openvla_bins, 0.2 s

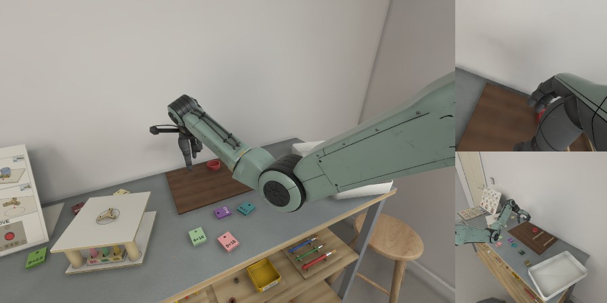R -144 33 789, 5 89 46, -9 -45 89, 72, tips 20 11 149, 30 101 150, 8 101 150, -13 48 80. Base. Camera 500, -5 -89 -46

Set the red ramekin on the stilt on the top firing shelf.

149 117 155 128 128 128 160 128 128 128 128 128 128 128 128 128 128 128 128 128 128 128
